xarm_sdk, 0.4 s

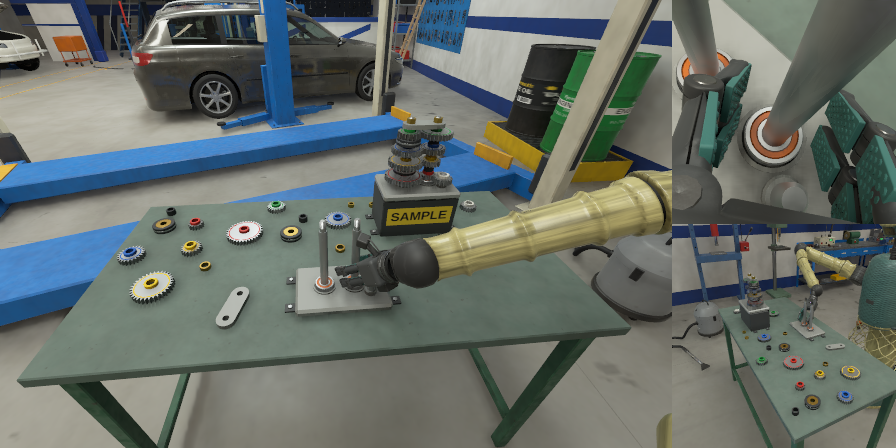R 651 -167 65, 68 30 -67, 40 -92 -1, 58. Base. Head -11 35. Camera 137 -18 583, 80 -16 -58, -20 -98 0
arm.set_servo_cartesian([651.0, -167.0, 64.9, -179.4, -47.9, 23.3])
arm.set_gripper_position(439)
base.move(0.0, 0.0, 0.0)
head.move(-11.3, 35.2)

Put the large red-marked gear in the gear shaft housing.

arm.set_servo_cartesian([643.9, -169.3, 141.8, -179.4, -47.9, 23.3])
